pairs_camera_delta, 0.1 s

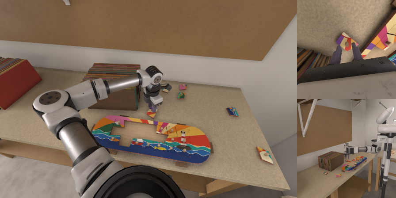R 21 49 701, 0 68 73, 51 63 -58, 32. Base. Head -10 47. Camera 596, 0 -68 -73

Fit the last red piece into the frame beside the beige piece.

position x=+1 y=+4 z=+3 | base forward=+0 left=+0 turn_left=+0.0 | head pan=+0.1 tilt=+0.0
